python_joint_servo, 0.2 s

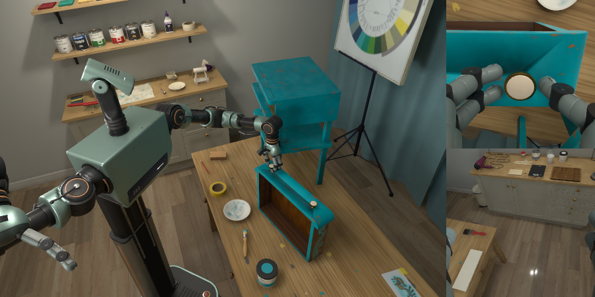R joints 63 101 120 -98 101 -46, 364 -517 861, 77 -39 -50, -47 -88 -4, 126, tips 0 -75 146, 12 74 147, -12 74 147. L joints 6 58 104 60 -103 -21, 428 467 335, 0 -1 -100, -83 55 0, 35, tips 0 26 146, 12 -25 146, -12 -25 146. Torso joints 928. Camera 809 -561 1324, -41 67 -62, 88 47 -9
right.servo_j([1.107, 1.757, 2.086, -1.710, 1.763, -0.808])
right.gripper.move(0.126)
right.move_thumb(0.000, -0.075, 0.146)
right.move_index(0.012, 0.074, 0.147)
right.move_middle(-0.012, 0.074, 0.147)
left.servo_j([0.108, 1.012, 1.817, 1.055, -1.803, -0.368])
left.gripper.move(0.035)
left.move_thumb(0.000, 0.026, 0.146)
left.move_index(0.012, -0.025, 0.146)
left.move_middle(-0.012, -0.025, 0.146)
torso.move(0.928)

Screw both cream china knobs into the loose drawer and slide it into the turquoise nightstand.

left.servo_j([0.111, 1.008, 1.816, 1.051, -1.805, 0.117])
left.move_index(0.012, -0.026, 0.146)
left.move_middle(-0.012, -0.026, 0.146)
